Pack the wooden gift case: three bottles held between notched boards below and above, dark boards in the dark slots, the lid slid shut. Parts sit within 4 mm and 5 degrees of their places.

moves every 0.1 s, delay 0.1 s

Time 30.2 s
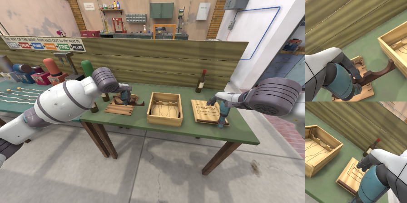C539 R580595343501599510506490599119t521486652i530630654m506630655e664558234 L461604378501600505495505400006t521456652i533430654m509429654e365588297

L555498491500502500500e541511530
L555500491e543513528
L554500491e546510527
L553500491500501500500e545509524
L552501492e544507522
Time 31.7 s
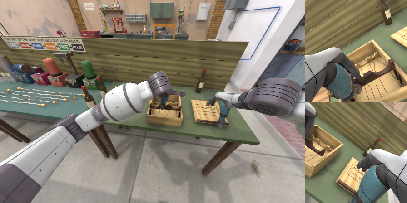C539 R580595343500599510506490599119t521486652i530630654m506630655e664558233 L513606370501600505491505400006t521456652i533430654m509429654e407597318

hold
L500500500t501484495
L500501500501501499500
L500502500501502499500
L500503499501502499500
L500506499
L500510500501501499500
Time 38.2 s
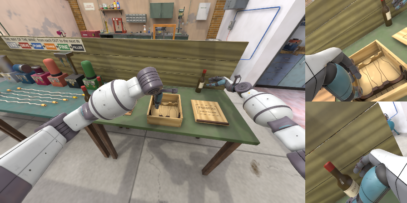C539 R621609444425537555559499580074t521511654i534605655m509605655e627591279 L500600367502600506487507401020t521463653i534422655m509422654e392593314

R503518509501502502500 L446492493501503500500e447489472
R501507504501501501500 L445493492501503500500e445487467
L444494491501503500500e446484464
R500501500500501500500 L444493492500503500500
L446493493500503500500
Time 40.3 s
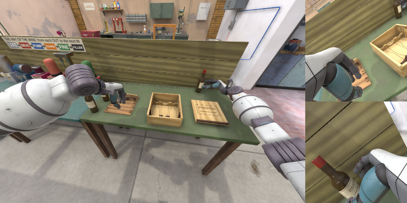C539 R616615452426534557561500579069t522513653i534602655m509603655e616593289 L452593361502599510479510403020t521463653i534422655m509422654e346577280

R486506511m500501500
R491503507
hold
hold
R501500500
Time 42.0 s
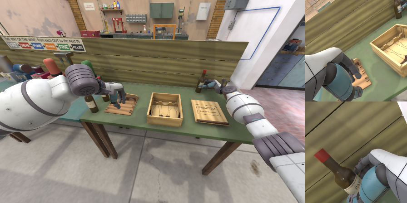C539 R612617456426534558561500579050t521521653i534591655m509590655e612592292 L452593361503599510479510403020t521463653i534422655m509422654e346577280

Rt501521496i499490498m500493497
Rt502528494i499487497m500489496
R500497500
R499494499t502527494i498485497m500487496
R495488496498500500500
R489482492495501500500
R482479487493501500500
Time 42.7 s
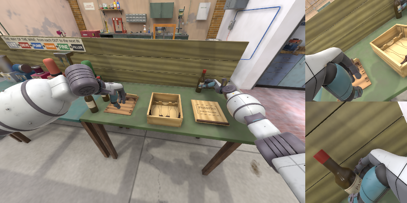C539 R610615454426536557562502579047t520523653i533590654m509590654e618590289 L452593360503599510479510403020t521463653i534422655m509422654e346576279

R477481483491501500500
R472482480488501501500e525483486
R466482476485501501500t505527494i499486497e519487488
R461482473483501501500
R459480471482502500500
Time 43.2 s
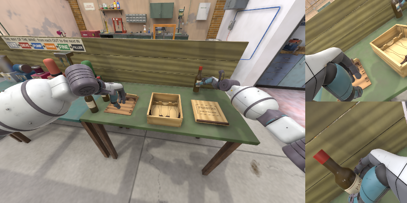C539 R596607444428547550564518575047t520523653i534590654m509590654e630581282 L452593360503599510479510403020t521463653i534422655m509422654e346577279

R459479470481502500500
R458479471480502501500
R458480471480501501500
R457481471481501501500t506527494
R457480471481501500500
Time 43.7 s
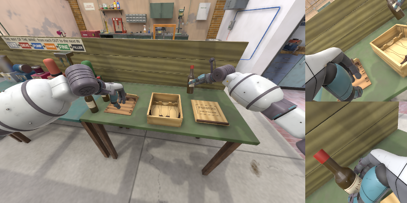C539 R574599428429561535567542561047t520523653i534590654m509590654e632572285 L452593361503599510479510403020t521463653i534422655m509422654e346577280

R457480472480501500500
R456480472480501501500
R456481472480501501500
R456482471480501501500
R457486471480501501500e480479522
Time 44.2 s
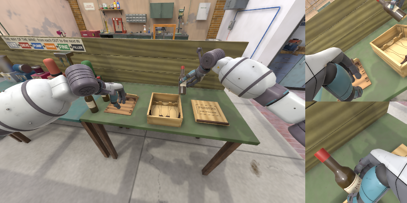C539 R552591413430570516569560540047t522523653i534591655m509590654e624564295 L452593361502599510479510403020t521463653i534422655m509422654e346577280

R457494472481501501500e478483521 Le498497500
R458501473481501501500e475493520
R458509473481501501500e473500519
R459516473481501501500
R459519473481501501500
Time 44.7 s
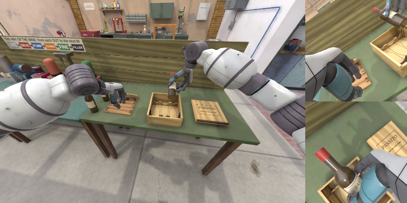C539 R530592397430571496570570516047t523523653i534591655m509590654e612560304 L452593361502599510479510403020t521463653i534422655m509422654e346576280

R460520474482501501500t502526494e474506514
R463519476484501501500e478500512
R470516480486501501500e484492510
R478512485489500501500e487494508
R487507491493500501500e492499504
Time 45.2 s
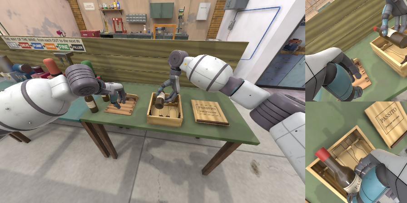C539 R512603385429567479570571493047t523523653i534591655m510590654e602561310 L452593361503599510479510403020t521463653i534422655m509422654e346576280

R493503495
R498501498
hold
hold
Rt501526494
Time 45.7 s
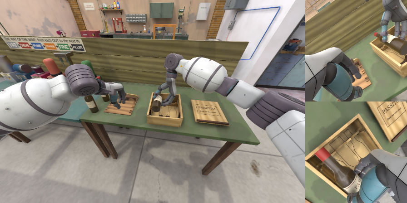C539 R510605383429566476569572490047t523523653i534591655m510590654e601561310 L452593360503599510479510403020t521463653i534422655m509422654e346576280

hold
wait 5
R500500499500499500500
R500503499
R500509498500499499500
R500515498500499499500t500526494m499487497
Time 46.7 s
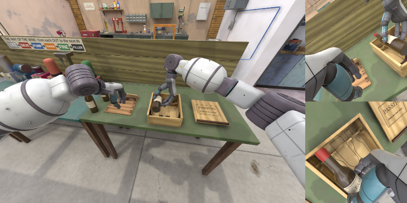C539 R510607382429566475570571491047t523523653i534591655m510590654e601562310 L452593361503599510479510403020t521463653i534422655m509422654e346576280

R499521499
R500523500501499500500
R500523500
R499520500
R498516500
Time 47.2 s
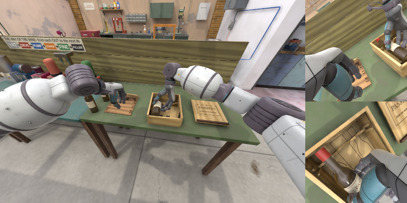C539 R509619382430567474570571493047t522523653i534591655m509590655e600568309 L452593360503599510479510403020t521463653i534422655m509422654e346576280

R497511500500500499500
R497508500500500498500
R497506500500500498500
R498505500500501497500
R498503500500501497500
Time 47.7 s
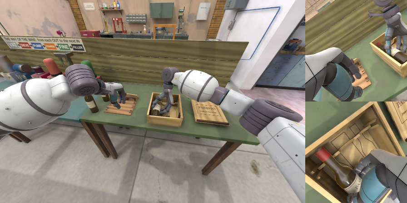C539 R508624382432569474572569492047t522523653i534591655m509590655e598569310 L452593360503599510479510403020t521463653i534422655m509422654e346576280

R499502500500500498500
hold
hold
hold
hold
R500499500t500513498i499492499m499493498 L495498503500500498500t500503500i500496500m500496500
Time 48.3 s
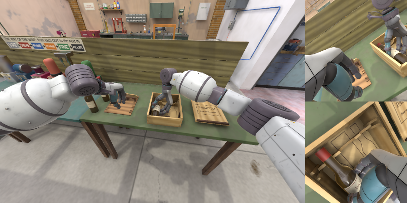C539 R507625382433570474574567492047t522523653i534591655m509590655e597569311 L452593361503599510479510403020t521463653i534422655m509422654e346576280

Rt501500500i500499500m500499500 L490496507500500496500t500507500i500492500m500493500
R502497499t500499500i500501500m500501500 L482493513499499491500t500510500i500490500m500490500
R504493498 L476490518498498487500t500511500i500489500m500490500
R507489498t499499500m500501500 L469487524498497484500t500511500i500489500m500489500
R509487499i500500499 L465485528499496482500t500511500i500489500m500489500
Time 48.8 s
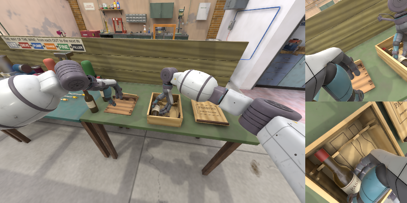C539 R509623382433570474574567492050t522522653i534594655m509592655e598568310 L443589368519598508483511402048t521476653i534408655m509408654e339570271

R511481499499500499500t500497500i500502500m500503500 L462485530499496480500t500511500i500490500m500489500
R511475498t500499500m500504500 L462486531498496480500t500510500i500491500m500491500
R512471497501498499500 L462486531498496480500m500494500
R513472496503495499500m500501500e515476497 L463486530498496481500
R517476493504492498500t499500500e518470496 L463486529499496481500e496494492
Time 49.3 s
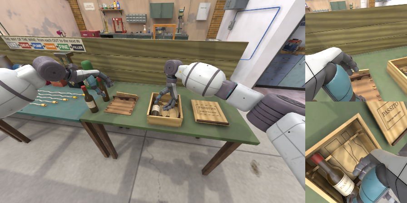C539 R515610381435571474575566496055t522520653i534595655m509596655e604560309 L424580384552585506493512401073t521489653i534396655m509395654e333563261

R519481490506490497500e520475493 L464487529499497481500e499501497
R522486488508487496500m500500499 L463487530498497481500
R524490487509485495500t500501500 L464487530498496480500
R525492486509484495500 L465488530498496480500
R525492485509484495500 L466488529498496481500
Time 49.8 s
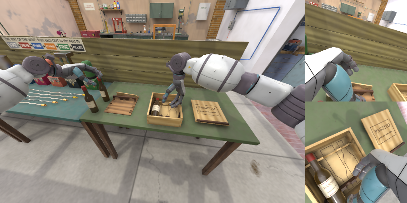C539 R527603374448580471577559523054t521521653i534595655m509595654e616551303 L406572400578562507503509400073t521489653i534395655m509395654e335569263

R525491485509484495500 L466488529498496482500
R524491485509484495500 L467489528498497482500
R524492485509484495500 L470498526498497483500
R525493485510484495500 L475509523499497486500
R525492485510484495500 L481524517499498489500e514520511
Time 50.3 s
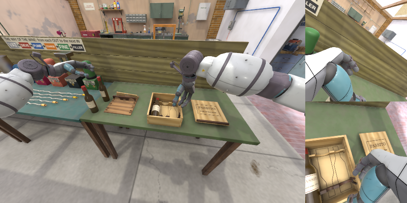C539 R541599366465590473571544555054t521521653i534595655m509596654e630546292 L389569414593535510510503401073t521489653i534395655m509395654e344582273

R525491485509484495500 L487537512499498492500e513521506
R525491484509485495500 L491549508499498495500e513525503
R524492484509485495500 L494555506500499496500e515527503
R524493484509484495500 L495558505500500496500
R524493485510484495500 L495556506500499497500
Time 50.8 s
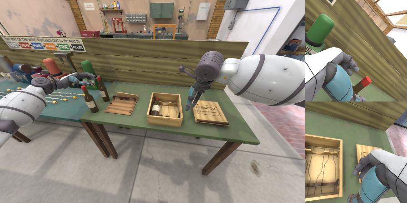C539 R555595358481596482554526580054t521521653i534595655m509596654e644543278 L384593419596524512512501401073t521489653i534395655m509395654e352595276

R525495484510485495500e526503463 L495552505499499497500
R525496483509485495500 L496543504
R526497483509484495500 L497530503500500499500
R526499484509484496500 L499518502500500499500
R525500484509484496500 L499508501
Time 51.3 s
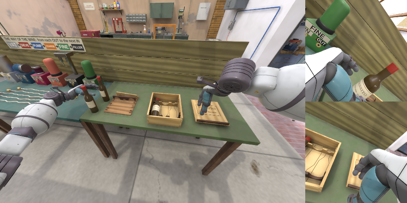C539 R569593350494600496530506595054t521521653i534595655m509596654e657544256 L382613421597520512512500401073t521489653i534395655m509395654e360603279

R525500484509485496500 L500502500
R523500485509487496500
R519500487507489496500
R513500491505491498500
R508500495503494499500
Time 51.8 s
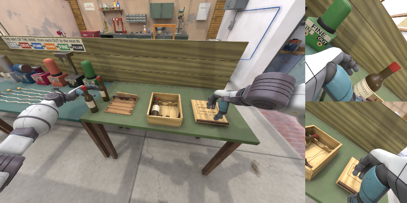C539 R580593344500600509507491599054t521521653i534595655m509596654e664545235 L382613421597521512513500401073t521489653i534395655m509395654e361603279

R504501498
hold
hold
hold
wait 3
R501501501
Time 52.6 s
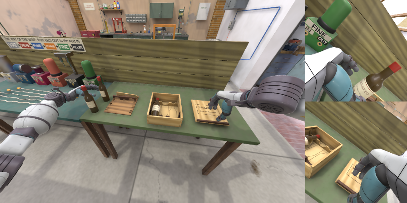C539 R581593343500599510505490599054t521521653i534595655m509596654e665545233 L382613421597521512513500401073t521489653i534395655m509395654e361603279

hold
R500500500
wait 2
L503501501t500497500
L508502502t500493500i500502500m500502500
L515503503t500499500i500501500m500501500
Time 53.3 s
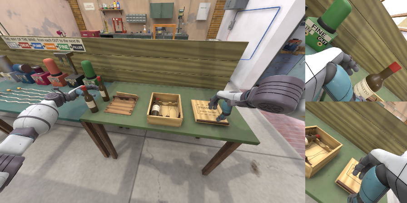C539 R581593343500599510505490599054t521521653i534595655m509596654e665545233 L383614421597521512513500401072t521487653i534395655m509395654e361604279

L520504504t500501500i500501500m500502500e502503499
L523505504
L522506503
L517505502
L511503501
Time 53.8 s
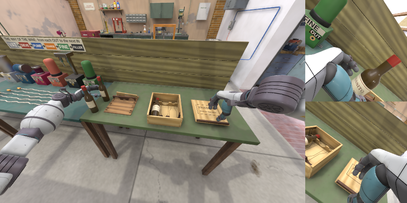C539 R581593343500599510505490599054t521521653i534595655m509596654e665545233 L393616423597521512512500401070t521487653i534396655m509397654e363606279

hold
L501501500
hold
hold
Lt500499500i500502500m500502500
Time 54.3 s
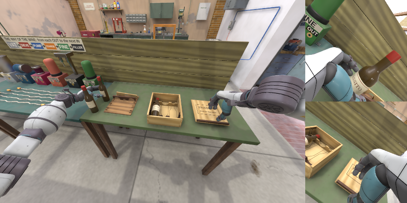C539 R581593343500599510505490599054t521521653i534595655m509596654e665545233 L395617423597521512513500401069t521487653i534397655m509397654e363607279

Lt500495500i500505500m500505500
Lm500505500
Lt500496500i500505500m500505500
Lt500496500i500505500m500505500
Lt500496500i500505500m500505500
Lt500496500i500506500m500505500
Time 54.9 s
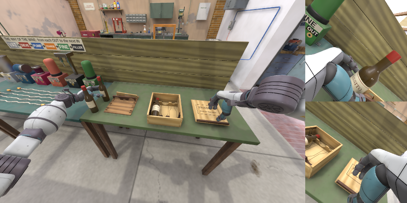C539 R581593343500599510505490599054t521521653i534595655m509596654e665545233 L395617423597521512513500401056t521481653i534404655m509405654e363607279

Lt500496500i500506500m500505500
Lt500501500i500502500m501500500
Lt501491499i499504499m500504499
Lt501481496i499508498m499508497
Lt502473494i499512497m499512496
L500499500t502475495
L500497500t502474495i499514498m500513497
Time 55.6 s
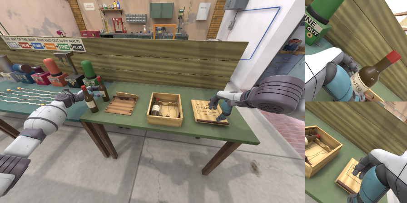C539 R581593343500599510505490599054t521521653i534595655m509596654e665545233 L395617423597521512513500401048t521477653i534409654m509409654e363607279

L500493500
L502482499499500500500i499513498
L504471498499499501500
L508459497498499501500
L511452495497499501500t506473494e478475494
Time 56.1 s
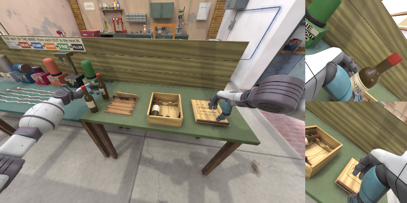C539 R581593343500599510505490599054t521521653i534595655m509596654e665545232 L397606423597522513513498401047t519477653i534410655m509409654e359603277

L513445495496499502500e476468494
L514444494495499502500e477466496
L517447494495499502500e479465497
L520454493494498503500e481466498
L527466491491498504500e484467498
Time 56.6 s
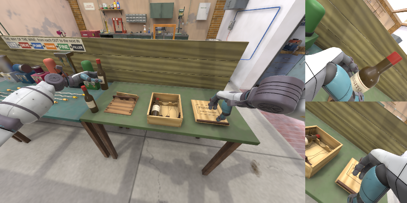C539 R581594343500599510505490599054t521521653i534595655m509596654e665545232 L406580420595527513516490402047t520477653i534410655m509409654e347585275

L535480487489497504500
L543493485487496505500
L547503484485496506500
L550508483484496506500
L551509483484496507500
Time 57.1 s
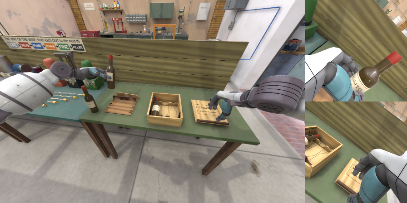C539 R581594343501599510505490599054t521521653i534595655m509596654e665545233 L429578412592539511524468409047t520477653i534410655m509409654e344573277

L552508484484496507500
L552508484484496507500
L552509483484496507500e520500529
L551509483484496507500e523500531
L551509484484496506500e528502534
